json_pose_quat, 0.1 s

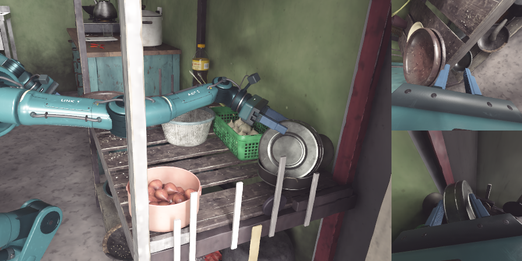R 425 -859 152, -6 -93 -36, -100 6 3, 58. L 413 -90 87, 50 -45 -74, -78 14 -62, 34. Camera -415 -915 462, 86 33 -38, 36 -93 3
{"right": {"position": [0.425, -0.859, 0.152], "rotation": [0.420, 0.571, -0.593, 0.381], "gripper": 0.058}, "left": {"position": [0.413, -0.090, 0.087], "rotation": [0.075, -0.552, 0.751, -0.355], "gripper": 0.034}}

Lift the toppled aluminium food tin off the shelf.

{"right": {"position": [0.410, -0.871, 0.161], "rotation": [0.437, 0.556, -0.578, 0.407], "gripper": 0.055}}
